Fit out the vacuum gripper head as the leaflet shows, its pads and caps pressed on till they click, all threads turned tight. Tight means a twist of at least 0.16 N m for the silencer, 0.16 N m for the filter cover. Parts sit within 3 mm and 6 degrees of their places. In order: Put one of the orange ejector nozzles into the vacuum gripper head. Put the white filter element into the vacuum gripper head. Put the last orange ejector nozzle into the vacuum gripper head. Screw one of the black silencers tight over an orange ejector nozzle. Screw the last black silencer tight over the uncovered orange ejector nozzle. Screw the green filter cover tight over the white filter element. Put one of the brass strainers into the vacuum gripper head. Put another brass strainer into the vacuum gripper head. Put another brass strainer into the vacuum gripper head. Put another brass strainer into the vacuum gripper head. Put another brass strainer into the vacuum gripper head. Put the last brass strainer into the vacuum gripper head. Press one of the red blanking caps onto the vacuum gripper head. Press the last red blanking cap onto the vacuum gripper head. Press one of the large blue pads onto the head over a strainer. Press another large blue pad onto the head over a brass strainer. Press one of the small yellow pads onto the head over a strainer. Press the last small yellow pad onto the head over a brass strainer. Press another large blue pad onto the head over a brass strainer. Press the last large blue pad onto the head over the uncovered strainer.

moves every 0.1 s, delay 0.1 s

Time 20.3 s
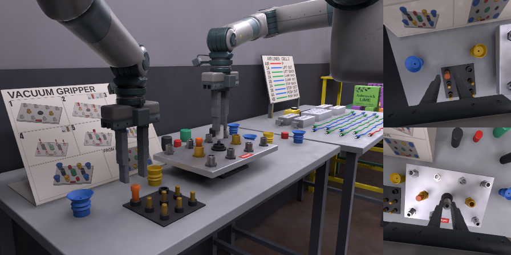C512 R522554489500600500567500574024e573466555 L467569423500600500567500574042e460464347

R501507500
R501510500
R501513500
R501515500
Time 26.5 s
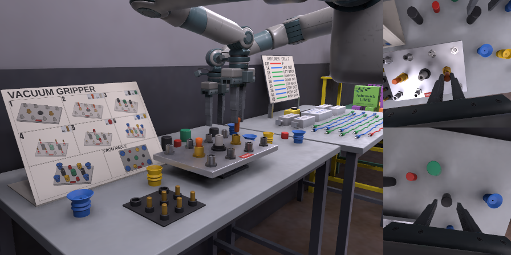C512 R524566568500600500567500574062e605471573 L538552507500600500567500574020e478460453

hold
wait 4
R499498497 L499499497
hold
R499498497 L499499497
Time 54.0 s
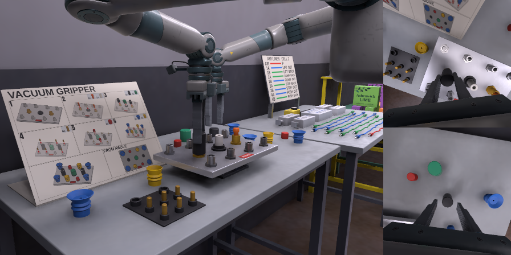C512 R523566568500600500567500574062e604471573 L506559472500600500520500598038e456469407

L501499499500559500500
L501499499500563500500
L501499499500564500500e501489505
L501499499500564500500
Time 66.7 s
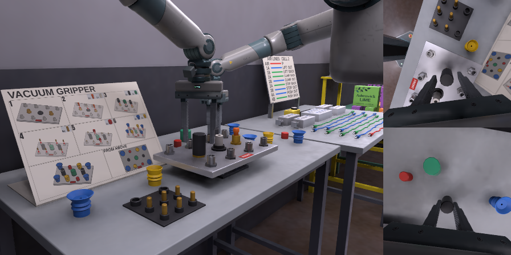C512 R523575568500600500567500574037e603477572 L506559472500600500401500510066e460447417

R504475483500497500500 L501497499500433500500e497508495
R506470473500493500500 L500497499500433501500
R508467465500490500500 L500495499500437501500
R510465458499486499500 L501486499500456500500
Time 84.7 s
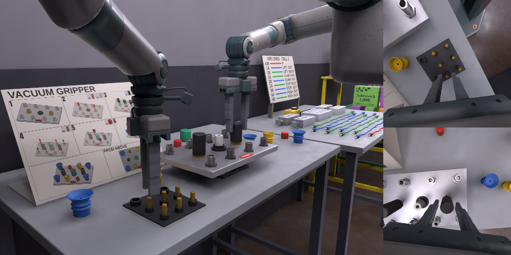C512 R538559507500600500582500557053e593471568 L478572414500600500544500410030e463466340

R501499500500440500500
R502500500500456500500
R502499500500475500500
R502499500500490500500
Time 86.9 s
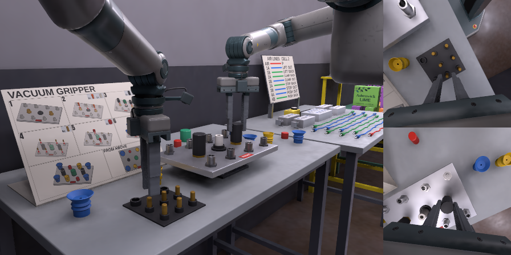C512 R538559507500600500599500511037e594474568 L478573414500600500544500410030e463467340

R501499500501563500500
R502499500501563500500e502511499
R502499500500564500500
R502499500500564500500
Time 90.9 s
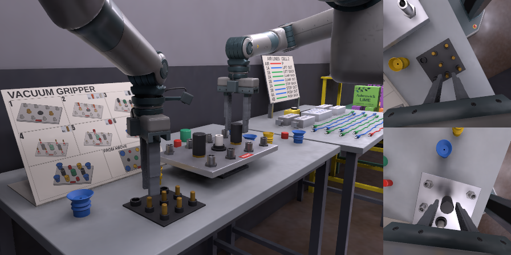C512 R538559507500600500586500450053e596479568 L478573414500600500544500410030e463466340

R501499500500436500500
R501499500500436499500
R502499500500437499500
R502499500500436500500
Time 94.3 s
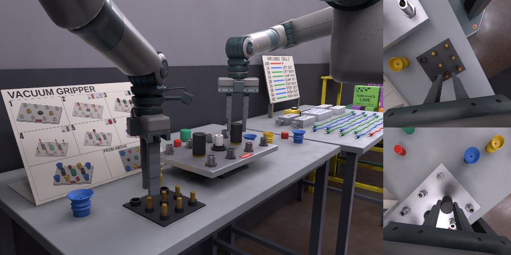C512 R538559507500600500599500483037e595476568 L478573414500600500544500410030e463466340

R501500500501565500500
R501500500501565500500e501513498
R501500500500565500500
R501500500500566500500
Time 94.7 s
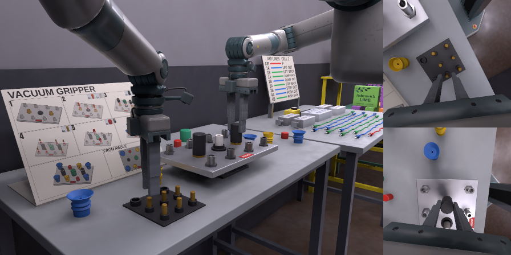C512 R538559507500600500557500418037e596481568 L478572414500600500544500410030e463466340

R501500500500566500500
R501500500501565500500e502514498
R501500500501565500500
R501500500501565500500
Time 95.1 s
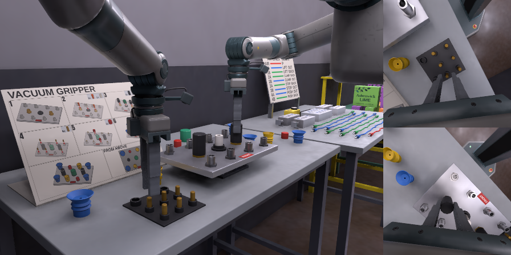C512 R538559507500600500479500402037e597486567 L478573414500600500544500410030e463466340

R501500500501565500500
R501500500501565500500e502514497
R501500500501565500500
R501500500501565500500
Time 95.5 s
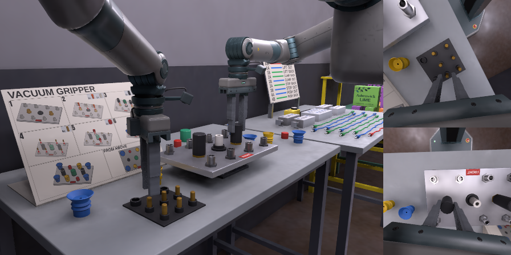C512 R538559507500600500415500447037e599491566 L478573414500600500544500410030e463466340

R501500501501562500500
R501500501501544500500
hold
R502500500500508500500
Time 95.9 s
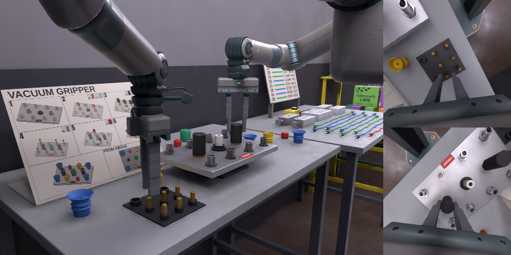C512 R538559507500600500400500508038e599497565 L478573414500600500544500410030e463466340

hold
hold
R501500499500503500529
hold
hold
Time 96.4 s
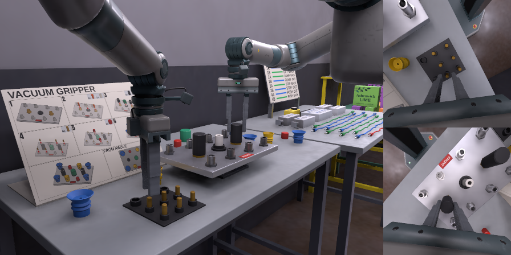C512 R538559507500600500401500510045e600497565 L478573414500600500544500410030e463466340

hold
R502499501500497500500
R502498501500477500500
R502497500500455500500e497484505
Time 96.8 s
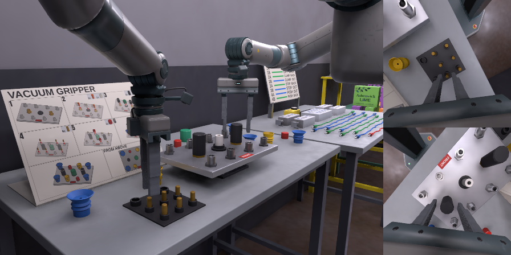C512 R538559507500600500401500511066e600497565 L478573414500600500544500410030e463466340

R501496500499440500500
R501496500499434500500
R501497500499433500500
R501497500500432500500
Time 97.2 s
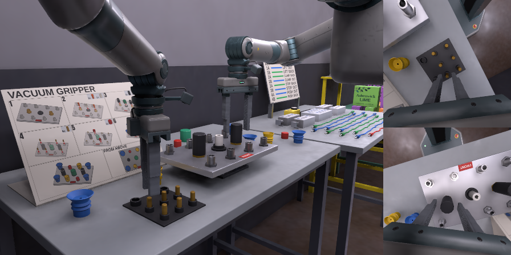C512 R538559507500600500409500459066e598492566 L478573414500600500544500410030e463467340

R501496500500433500500e495481503
R502496500500433500500e496481503
R501496500499433500500e497482503
R502495500499436500500e497484502
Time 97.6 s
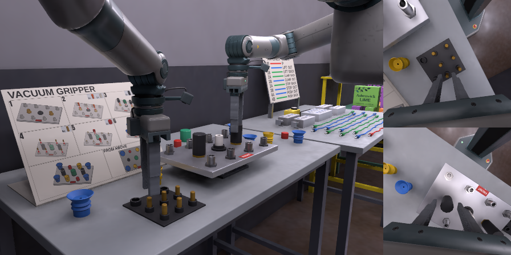C512 R538558507500600500479501402066e597485567 L478572414500600500544500410030e463466340

R502488500500456500500e497483502
R501480501500476500500
R496475507500485500500
R492476515500483500500
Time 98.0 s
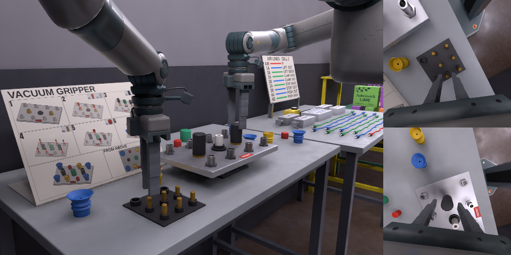C512 R538555507500600500535500406066e596479568 L478573414500600500544500410030e463466340

R485481525500480500500
R480487534499478500504
R475494542499478500500
R471499548500478500500
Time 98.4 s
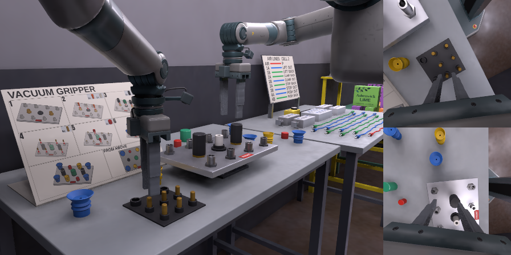C512 R533547514500600500558500418070e597473570 L478573414500600500544500410030e463466340

R469503552500478500500
R468507555500477500500
R468510556501477501500
R468514555501477501500
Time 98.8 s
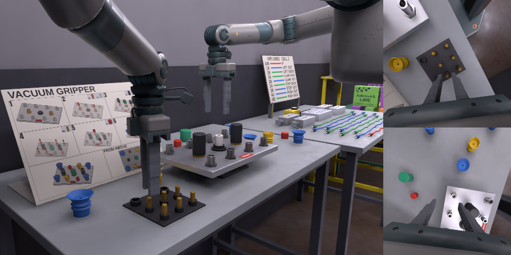C512 R521548532501600499578499437070e597472570 L478573414500600500544500410030e463466340

R468516554501477501500
R468519554501477501500
R469521553501477501500
R470523551501477501500
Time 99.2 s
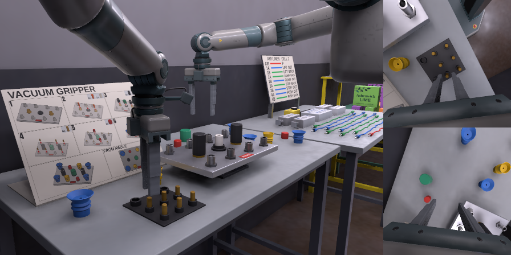C512 R509554552501600499592499462070e592474567 L478573414500600500544500410030e463466340

R473523546501477501500
R475523541501477501500
R481522533501477501500
R486521524501477501500
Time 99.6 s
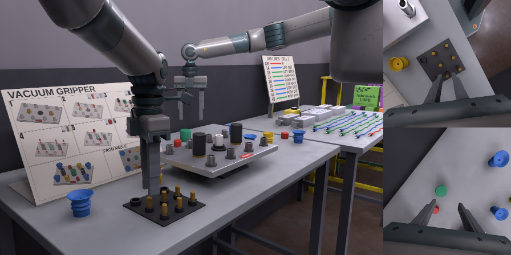C512 R499561567501600499599499485070e582479560 L478573414500600500544500410030e463466340

R492517514501477501500
R497514506501479501500
R501508502501485501500
hold
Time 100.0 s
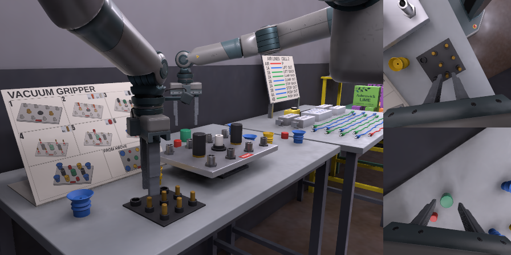C512 R494569575501600499599499517070e575482554 L478573414500600500544500410030e463466340

hold
hold
hold
R500506499
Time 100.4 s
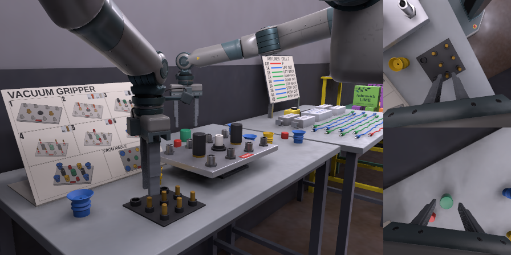C512 R494570576500600500597500523070e575483554 L478573414500600500544500410030e463466340

R500512498
R500518498
R501519499
R502518500
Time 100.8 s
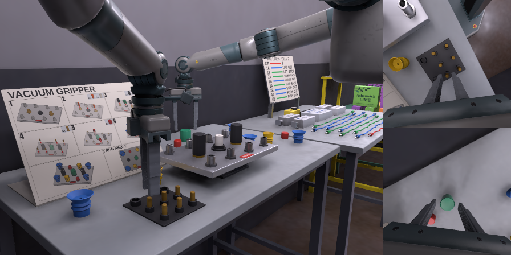C512 R493574575500600500597500523070e574485552 L478573414500600500544500410030e463466340

R502513500
R502508500
R502504499
hold
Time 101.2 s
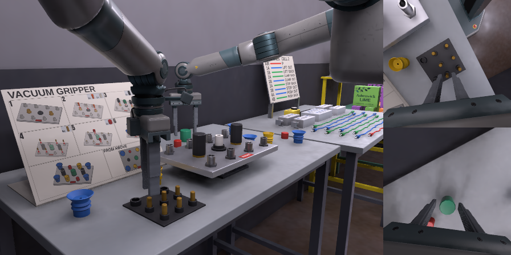C512 R493579575500600500597500523070e572488550 L478573414500600500544500410030e463466340

hold
R502499500500500500465
hold
hold
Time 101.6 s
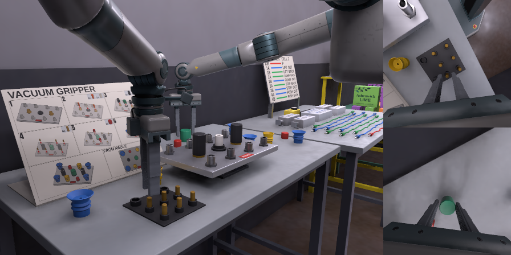C512 R493579575500600500597500523053e572489550 L478573414500600500544500410030e463466340

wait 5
R503498499
hold
hold
hold
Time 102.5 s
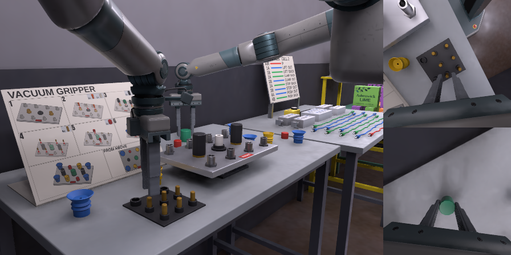C512 R494579575500600500597500523046e572489550 L478573414500600500544500410030e463466340

hold
R502494499
R502489498
R504483491500495500500
R506480481500490500500
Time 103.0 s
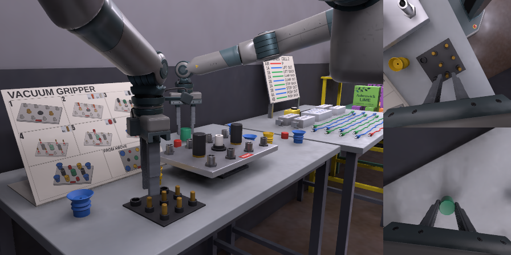C512 R494577575500600500597500524046e573488551 L478573414500600500544500410030e463466340

R509477469500484500500
R512475460499480500500
R515474452499477500500
R516474447499476500500
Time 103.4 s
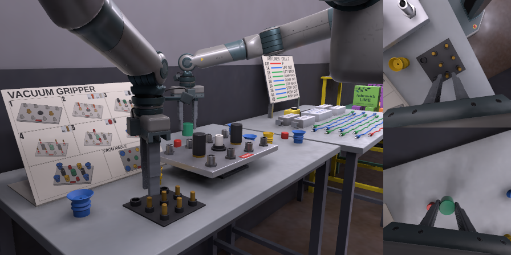C512 R496570564500600501591500542046e579483557 L478573414500600500544500410030e463466340

R517474443499476499500
R518475441499476499500
R519476440499477499500
R520477439499477499500
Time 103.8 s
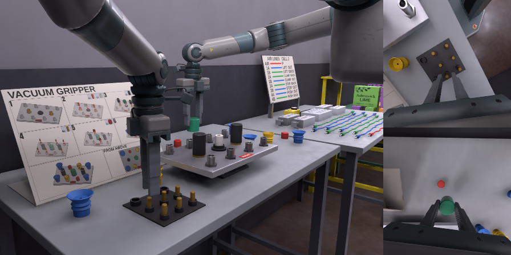C512 R502561544500600501574500567046e584478562 L478573414500600500544500410030e463466340

R521478439499476499500e495487499
R521479439499476499500e492487497
R522481438499476499500e490490495
R522482438499476499500e487490493
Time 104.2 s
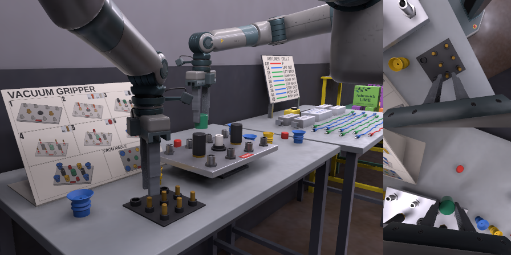C512 R510553522500600501552499585046e584473563 L478573414500600500544500410030e463466340

R522484440499476499500
R521486444499476499500
R519489449499476500500
R518492456499477500500
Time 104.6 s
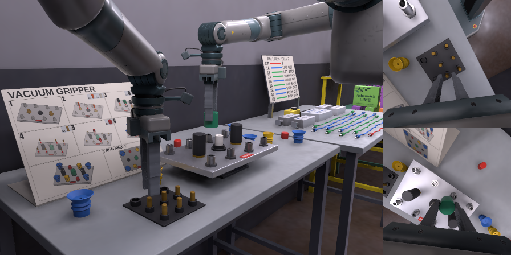C512 R517548502500600501525499597046e579469560 L478573414500600500544500410030e463467340

R515496465499480500500
R511500475499484499500
R507505485499490499500
R504509494
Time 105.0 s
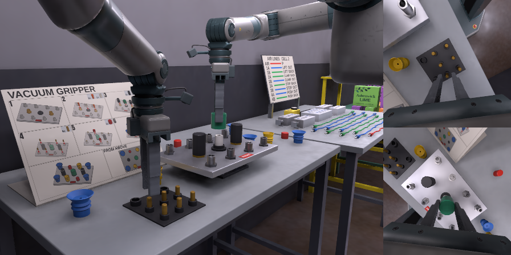C512 R522547490500600500501500600046e575469556 L478573414500600500544500410030e463467340

R502509499
R501507500
hold
hold
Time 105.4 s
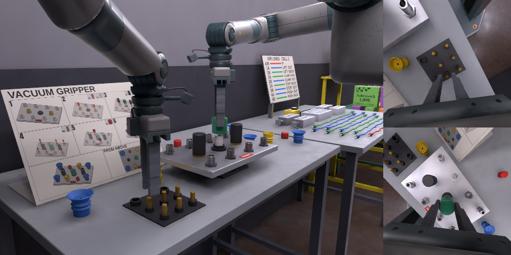C512 R522550489501600500499500600046e574471556 L478573414500600500544500410030e463467340

R502500500
hold
hold
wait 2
R501501500
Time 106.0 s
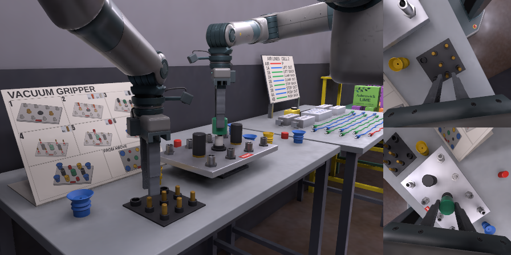C512 R522551489501600500499500600046e574471556 L478573414500600500544500410030e463467340

R500505500
R501514500
R501522500
R502521500501500501500
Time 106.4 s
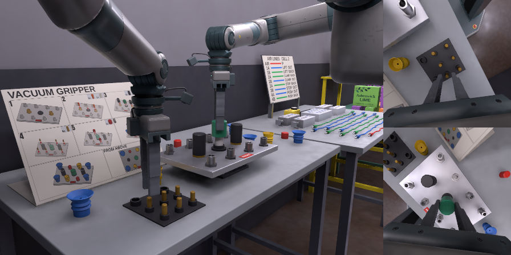C512 R522554489501600500499500600046e574473555 L478573414500600500544500410030e463467340

R502515500
R501509500
R501507499
R501504500
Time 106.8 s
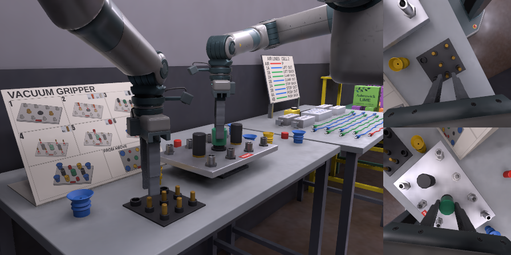C512 R522560489500600500499500600046e574477555 L478573414500600500544500410030e463467340

R501502500
hold
hold
hold
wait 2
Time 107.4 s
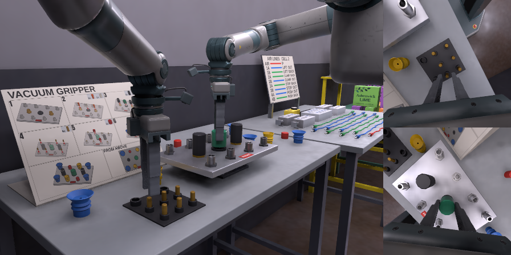C512 R522561489500600500499500600046e574478554 L478573414500600500544500410030e463467340

hold
R501499501
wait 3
R501500500
R501501500500503500500
R501501500500522500500
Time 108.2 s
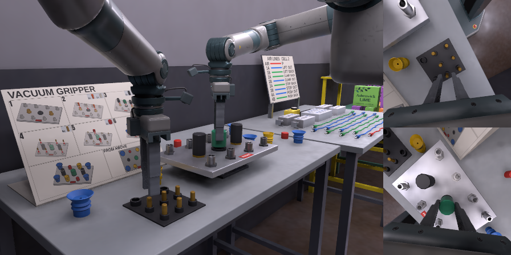C512 R522561489500600500499500600046e574478555 L478573414500600500544500410030e463467340

R501501501500543500500
R501501501500557500500
R501501501500562501500
R501501500500564501500
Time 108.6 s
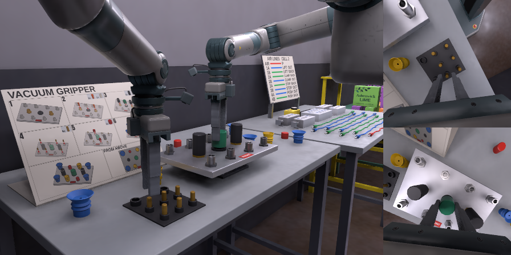C512 R522561489500600500548500588046e575481554 L479573414500600500544500410030e463467340

R501501500500565501500
R501501500500565501500
R501501500501564500500
R501501500501564500500
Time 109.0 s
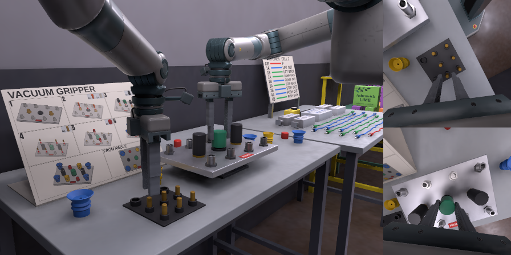C512 R522561489500600500596500528046e576486554 L479573414500600500544500410030e463467340

R501501500501565501500
R501501500501565501500
R501501500501565500500
R501501500501564501500
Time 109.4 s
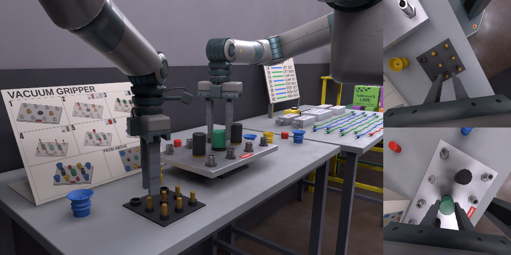C512 R522561489500600500587500451046e578492554 L479573414500600500544500410030e463467340

R500501500501564501500
R500501500501564501500
R500501500501565501500
R500501500501565500500
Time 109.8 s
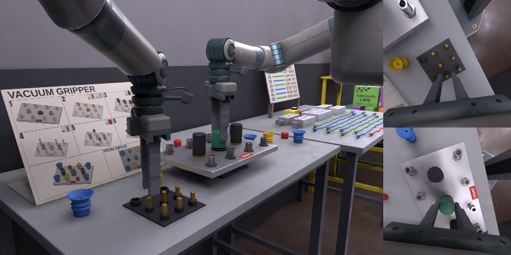C512 R522561489500600499527499404046e579499552 L479572414500600500544500410030e463467340

R500501500501565500500
R500501500501564500500
R500501500501564500500
R500501501501565500500
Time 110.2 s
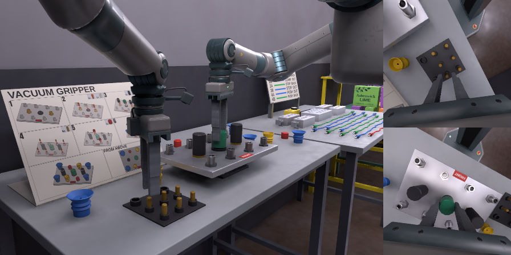C512 R522561489500600499451499413046e581506550 L479572414500600500544500410030e463467340

R500501501501565500500
R500501501501565500500
R500501501501561499500
R500501501501543499500
